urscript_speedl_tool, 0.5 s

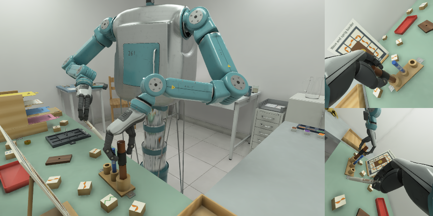R -298 238 668, 0 93 -36, 27 -35 -90, 8, tips 15 35 125, 21 57 126, 5 59 125. L -119 286 487, 0 100 0, 78 0 62, 31, tips 15 -24 124, 24 -69 125, 6 -70 125. Base. Camera 417, 0 28 96, 100 -1 0

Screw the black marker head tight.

speedl(in_tool([0.000, 0.000, 0.000, 0.00, 0.00, 0.00]), a=5) # right
rq_move(255) # right
set_thumb([0.000, 0.000, 0.000]) # right
set_index([0.000, 0.000, 0.000]) # right
set_middle([0.000, 0.000, 0.000]) # right
speedl(in_tool([-0.001, 0.000, 0.000, 0.02, 0.01, -1.97]), a=5) # left
rq_move(174) # left
set_thumb([0.000, 0.000, 0.000]) # left
set_index([0.000, 0.000, 0.000]) # left
set_middle([0.000, 0.000, 0.000]) # left
set_base([0.000, 0.000, 0.000])
